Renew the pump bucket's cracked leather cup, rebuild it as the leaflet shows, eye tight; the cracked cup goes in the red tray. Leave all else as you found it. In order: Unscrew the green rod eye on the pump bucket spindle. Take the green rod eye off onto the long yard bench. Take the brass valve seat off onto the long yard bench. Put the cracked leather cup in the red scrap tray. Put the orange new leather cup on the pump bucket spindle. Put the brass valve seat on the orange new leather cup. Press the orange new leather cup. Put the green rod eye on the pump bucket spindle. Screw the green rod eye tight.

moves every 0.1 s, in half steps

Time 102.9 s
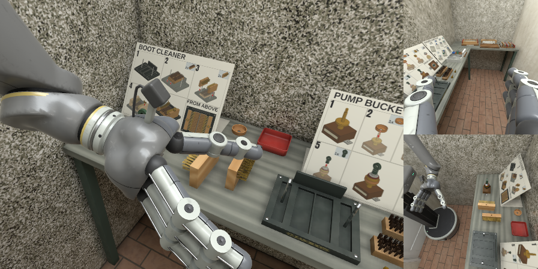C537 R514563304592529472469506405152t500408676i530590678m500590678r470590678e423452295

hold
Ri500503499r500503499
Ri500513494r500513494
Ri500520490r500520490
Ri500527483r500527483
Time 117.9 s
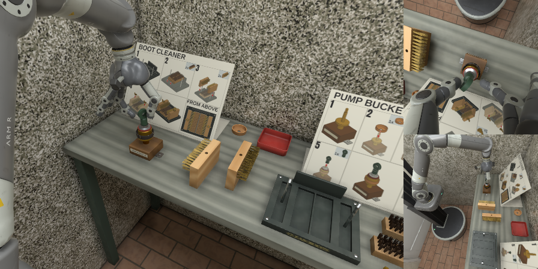C537 R455607421516599497404516521041t500466676i530624657m500530678r470624657e437512328

R482498548498522494500
R468502542500526500500
R453500522500526500500t500502500
R453498491500526500500t500503500
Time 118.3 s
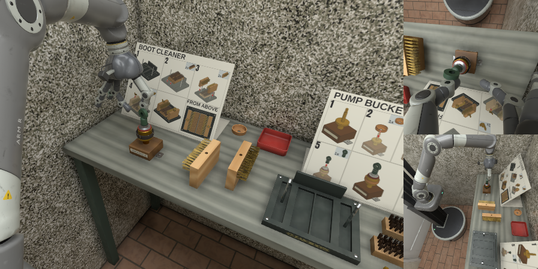C537 R448607428516598493410518540042t500465676i530624657m500530678r470624657e433519336

R466500467500526500500t500504499
R495500455501528502500
R525500454501528502500e499478473
R551500475500528500500
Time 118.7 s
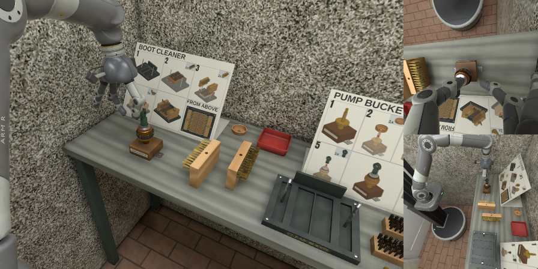C537 R448606420514599490420517557036t500471675i530624657m500530678r470624657e431515331

R561500499500528500500t500497501
R556500528500528500500t500496501
R541500547500526500500
R511500558500526500500t500497501
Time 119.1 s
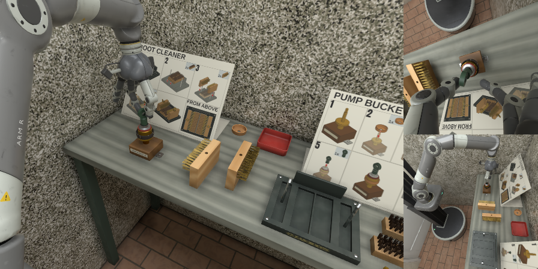C537 R458606427512598487434518573042t500466676i530624657m500530678r470624657e434521338

R484502552500526500500
R463500529500526500500t500502500
R455500505501526502500
R463500477501526502500t500504499
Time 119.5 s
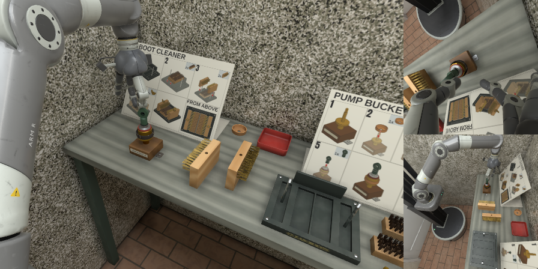C537 R450606432509598485449517585039t500468676i530624657m500530678r470624657e433528345

R480500454500528500500t500502500
R513498449502528499500
R541498459500528500500
R559500482500528500500t500497500
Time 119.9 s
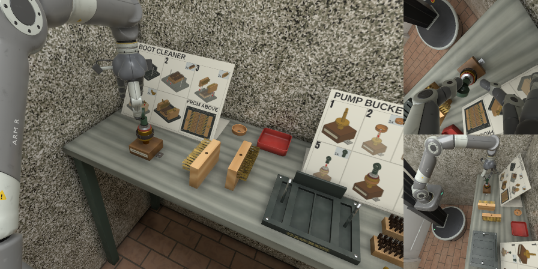C537 R453606423506598484469517593037t500470676i530624657m500530678r470624657e432522338

R564500508500526500500t500496500
R551500533500526500500
R532500551500526500500t500499500
R500502551500526500500t500501500
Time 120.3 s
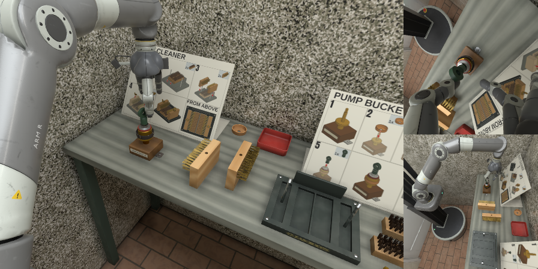C537 R462606430503598483488518598043t500464676i530624657m500530678r470624657e438529345

R473502539501526502500t500503500
R458500512501526502500
R455500486500528500500t500503500
R469498458500528500500t500501500
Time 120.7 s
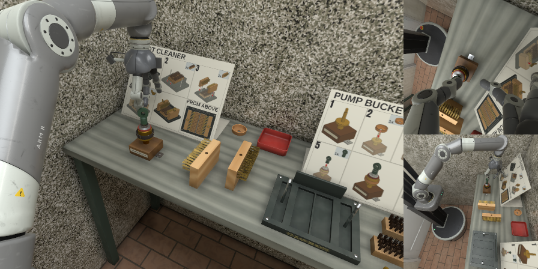C537 R454606432499598482508518598037t500470676i530624657m500530678r470624657e436533348

R496498444502526499500t500499500e476444453
R532498449502528499500t500497500
R553498463501528502500
R563500492501526502500t500496501
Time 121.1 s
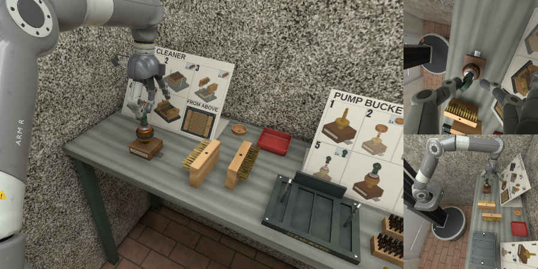C537 R460606423495599484529517594040t500467676i530624657m500530678r470624657e434524341

R560500516500526500500
R538500538500526500500
R512500549500526500500
R484500539500526500500t500503499
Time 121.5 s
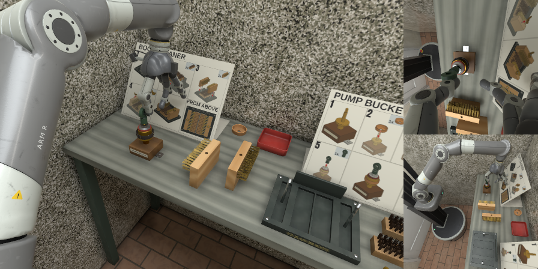C537 R467605431492599485547517586043t500464677i530624657m500530678r470624657e440531347

R461500522500526500500t500504499
R449500494500528500500t500503499
R457500466500528500500
R484498446502526499500
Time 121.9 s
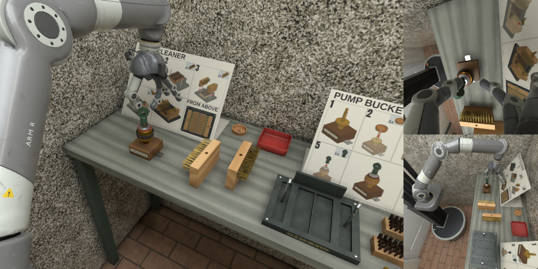C537 R458606428489598486564518575037t500470675i530624657m500530678r470624657e436529345

R508498442502524499500t500497501
R506504456506516494500t500496501e470454453
R496510474513506487500t500502501m500496500e459460454
R489518487516500484500t500499500
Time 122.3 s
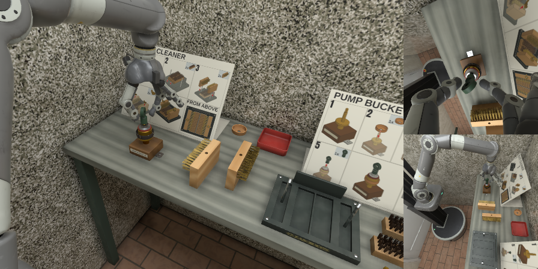C537 R458607420494600495572508569036t500469676i530624657m500529678r470624657e429519335

R494526496516498484500t500499500m500496500
R499518498509500491500t500499500m500496500
R499506498503500495500m500496500
Rm500496500
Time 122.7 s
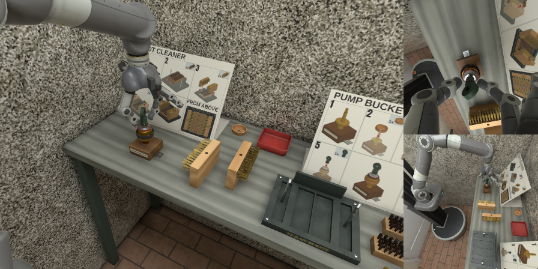C537 R458610420500600500572500570033t500468676i530624657m500524678r470624657e425516331

Rm500496500
Rm500496500
Rm500496500
Rm500496500
Rm500496500
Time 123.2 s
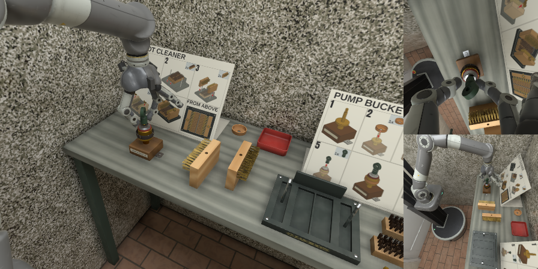C537 R458610420500600500572500570028t500468676i530624657m500519678r470624657e425516331

Rt500504499i500499501m500495498r500499501
Rt500513497i500494505m500483493r500494505
Rt500521493i500493506m500471486r500493506
R497498499500496500500t500522491i500492506m500465481r500492506
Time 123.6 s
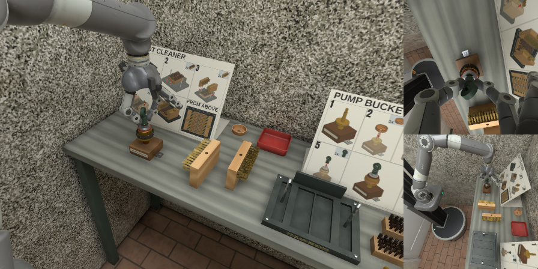C537 R459611420500600500572500570015t500476674i530619662m500515677r470619662e425516331

R495498497500480500500i500492506r500492506
R496498499501446502500t500520492i500492506m500464481r500492506
R497496499499414503500i500492505r500492505
R497496497498398501500i500492505r500492505
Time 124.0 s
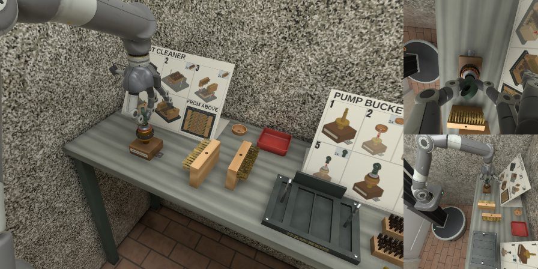C537 R459611421500600500531500595015t500477674i530609669m500515677r470609669e429514330

R497498497500394500500i500492505r500492505
R497498497500394500500i500492505r500492505e523492492
R497498497498394501500i500492504m500464480r500492504
R497498497498392501500
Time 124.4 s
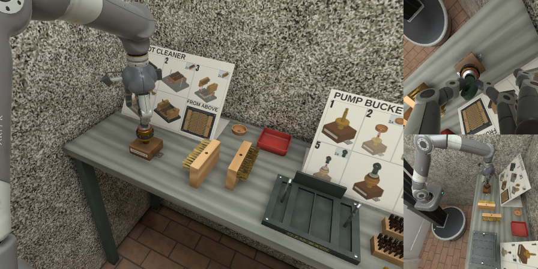C537 R458611421500600500453500588014t500477674i530599675m500515677r470599675e434513329

R498498494500392500500i500496502r500496502
R501498496500394500500i500497501r500497501
R501498496498408501500
R501494497500448500500
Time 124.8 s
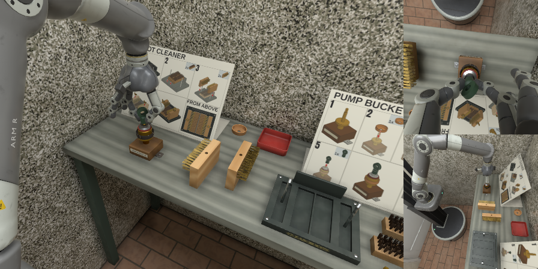C537 R457610420500600500406500535014t500477674i530595676m500515677r470595676e440512327

R501492497500484500500
R501492497
hold
hold
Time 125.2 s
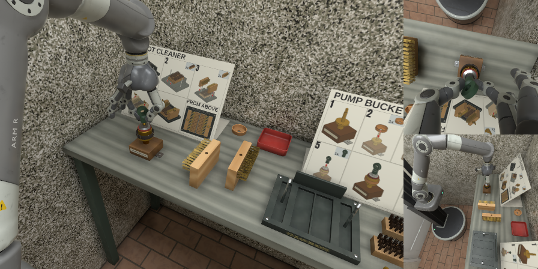C537 R457609420500600500405500532014t500477674i530595676m500515677r470595676e441511327

R501476497e492496494
R499456498
R491458499500506500500
R485476499500514500500
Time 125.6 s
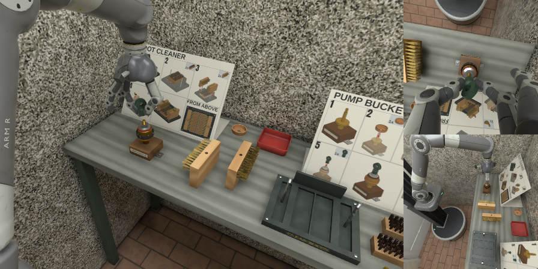C537 R456602420500600500407499536014t500477674i530595676m500515677r470595676e440510325

R484492501499524498500
R485498499499532498500
R485506499500534500500
R483512499500534500500
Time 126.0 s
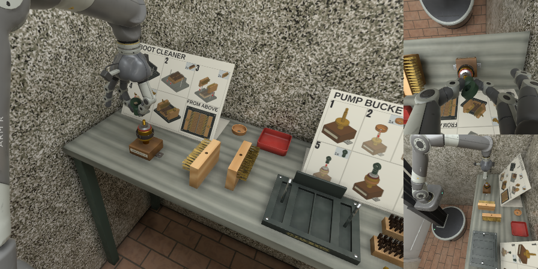C537 R453603420500600500418500557014t500477674i530595676m500515677r470595676e437510325

R480514498500534500500
R478514499500534500500
R477514499500534500500
R477514499500534500500
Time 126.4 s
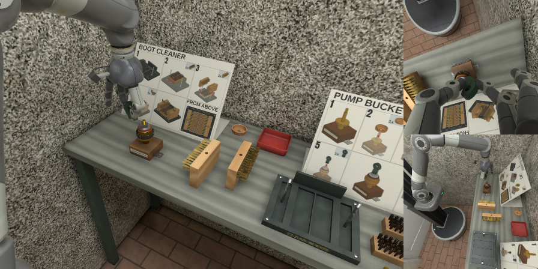C537 R448606420500600500436500577014t500477674i530595676m500515677r470595676e434510325

R478516497500534500500
R478516497501536502500
R478514499501536502500
R481514500500534500500
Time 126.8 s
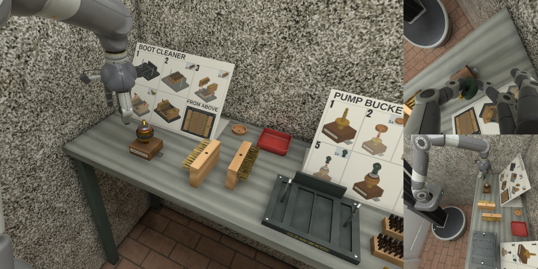C537 R443610419500600500459500591014t500477674i530595676m500515677r470595676e431511326

R480514498500534500500
R482514497500534500500
R482516497500534500500e477506501
R480520498500536500500
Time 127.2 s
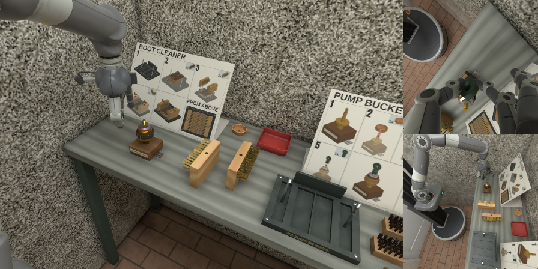C537 R439613419500600500485500599014t500477674i530595676m500515677r470595676e427512326

R481522500500536500500
R483522499502534499500
R485524499502534499500
R485524499500534500500
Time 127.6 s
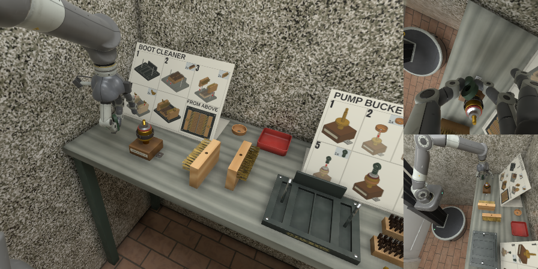C537 R435619419500600500513500599014t500477674i530595676m500515677r470595676e423514327

R487524498500534500500
R491524499500532500500
R493528498501522502500
R491538499501510502500
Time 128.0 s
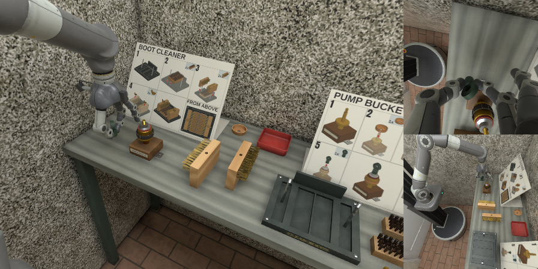C537 R433625419500600500533500595014t500477674i530595676m500515677r470595676e420516329

R496546499500504500500
R498550501
R502550499
R502546499
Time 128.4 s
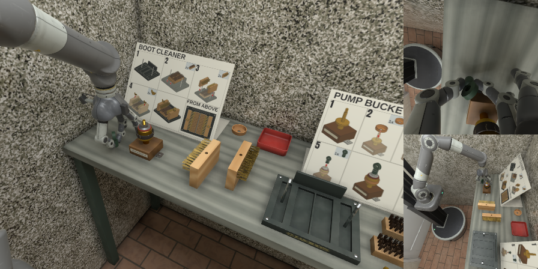C537 R432636419500600500534500594014t500477674i530595676m500515677r470595676e418519333

R500532500
R500522500
hold
R499502498
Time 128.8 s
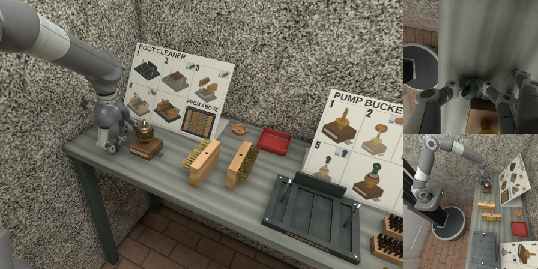C537 R432640419500600500534500594014t500477674i530595676m500515677r470595676e418521335

hold
hold
Rt500514495m500472486
Rt500505498m500490496
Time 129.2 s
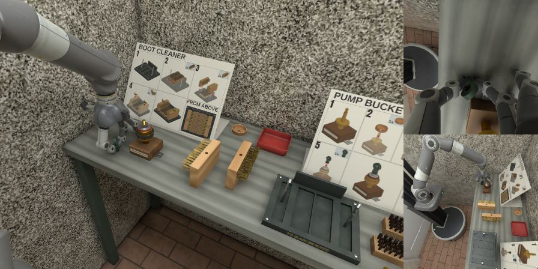C537 R432640419500600500534500594015t500477674i530595676m500515677r470595676e418521335

Rt500499500m500501500
Rt500498500m500502500
Rt500497500m500503500
Rt500496500m500503500
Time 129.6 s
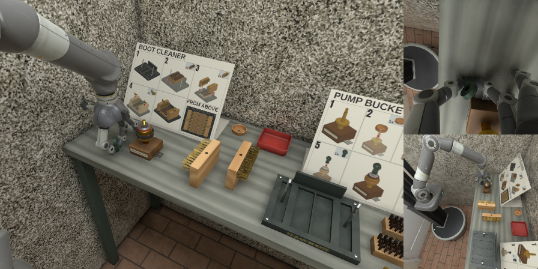C537 R432640419500600500534500594021t500473674i530595676m500518677r470595676e418521335

Rt500492501i500514493m500511500r500514493
Rt500494501i500517491r500517491
Rt500497501i500516490r500516490
Rt500501501i500516489m500503501r500516489
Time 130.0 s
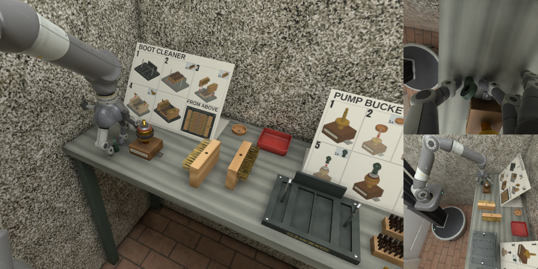C537 R432640419500600500534500594037t500468675i530612666m500528677r470612666e418521335

R502496499t500496501i500513490m500507501r500513490
R502478499t500491501i500509493m500510501r500509493e493494492
R500456500m500509500
R498442501t500495500i500504496r500504496
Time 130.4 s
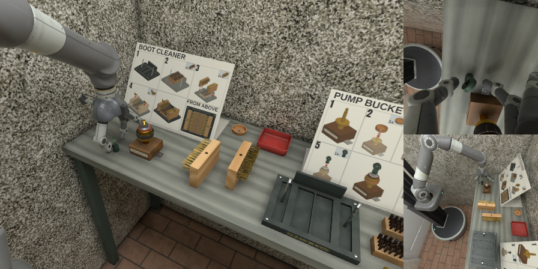C537 R432634419500600500533500594053t500461676i530623658m500537678r470623658e417520333

R500436500i500502498m500502500r500502498
R502434499i500502498r500502498
R502436499500502500500
R504444501503508501500
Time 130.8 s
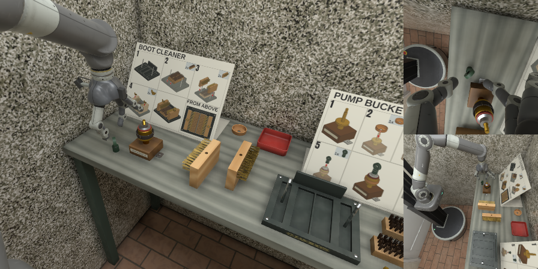C537 R433620419500600501535499594055t500460676i530623659m500538678r470623659e419515328

R508454499503514503500
R512460498506524506500i500503497r500503497
R515464499511530507500
R515468499511532509500
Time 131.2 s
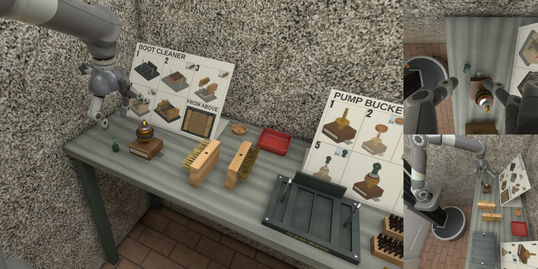C537 R435611419496600508552495585055t500460676i530622659m500538678r470622659e421510322

R515470499511534509500
R520474497511534509500
R522474497511534509500
R525478498513534508500
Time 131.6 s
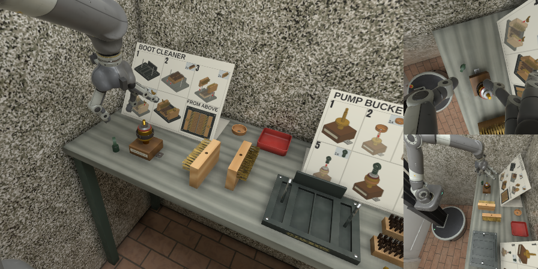C537 R440605419492598518573493567055t500460676i530622659m500538678r470622659e424506316

R525486498513534508500
R527490499511532509500
R529494499511532509500
R532496500511534509500e501490478
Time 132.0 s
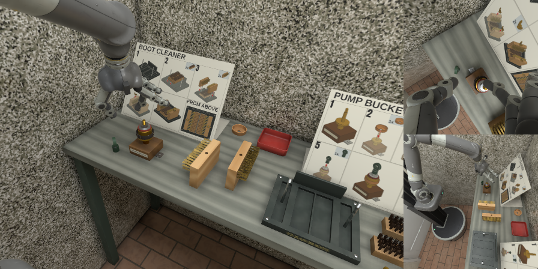C537 R446603419492595529589493546055t500460676i530622659m500538678r470622659e426503310

R531498498511534509500
R533500497513532508500
R534502499513532506500
R531502498511534507500
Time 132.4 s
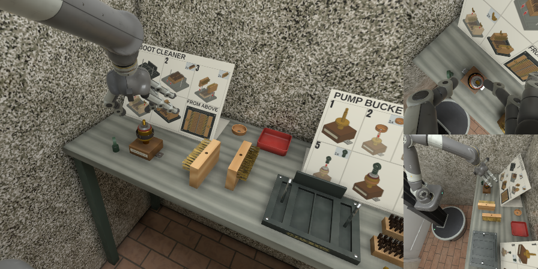C537 R453603419495592540598496521055t500460676i530622659m500538678r470622659e427501306

R525506500511532507500
R523516501511526507500
R521524499508518504500
R515538499504510501500
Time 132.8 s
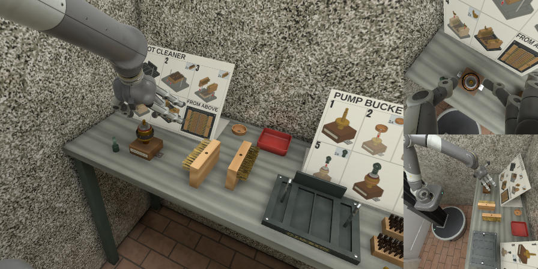C537 R458607419499589546600500503055t500460676i530622659m500538678r470622659e427500305

R506550500
R504554499500500500500
R500550500t500504500i500502498m500495500r500502498
R500536500t500505500
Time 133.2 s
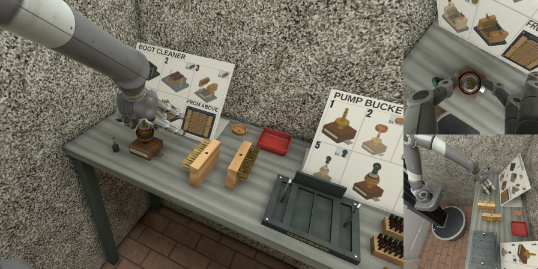C537 R459619419499589546600500503051t500461676i530622660m500536678r470622660e427503311

R499522498t500505500m500495500
R501510497t500505500i500503497m500495500r500503497
Rt500500499m500495500
R500502500m500494500
Rt500506499i500503497m500492498r500503497
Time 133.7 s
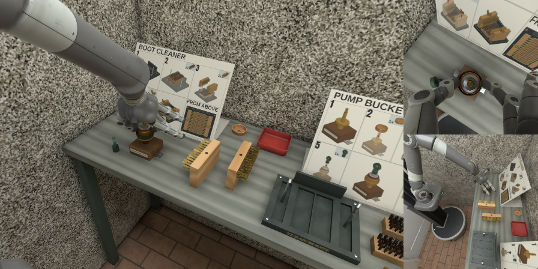C537 R459620419499589546600500503046t500463676i530621661m500532679r470621661e428503312

Rt500517496i500500499m500478493r500500499
Rt500527492i500497503m500465486r500497503
R498500501t500528491i500494504m500462484r500494504
R500498500i500494504m500461483r500494504
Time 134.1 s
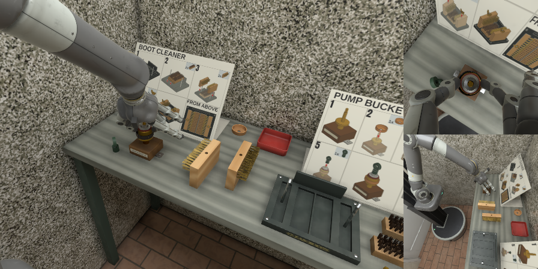C537 R458620419499589546600500503041t500466675i530616665m500530678r470616665e427503312

Ri500493505r500493505
R500496500i500492505r500492505
R500492500i500492505r500492505
R500478500i500494504r500493504
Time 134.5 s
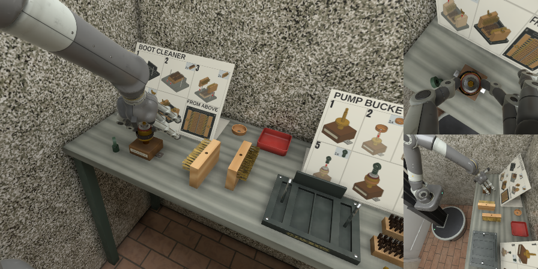C537 R458620419499589546600500503041t500466675i530606671m500530678r470606671e427503311

R502462499i500494503r500494503
R502448499
R500438500r500495502
R500434500i500496502r500495502e497490472
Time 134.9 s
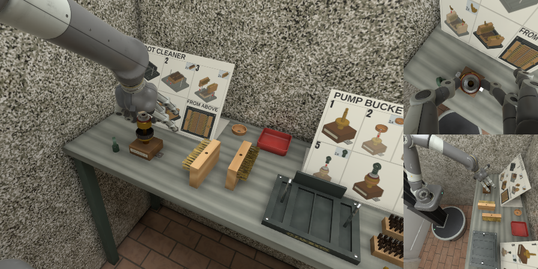C537 R458610419499589546600500503041t500466675i530600674m500530678r470599674e428501306

R496438501
R481454513500496500500
R465474529500492500500
R449508542500488500500
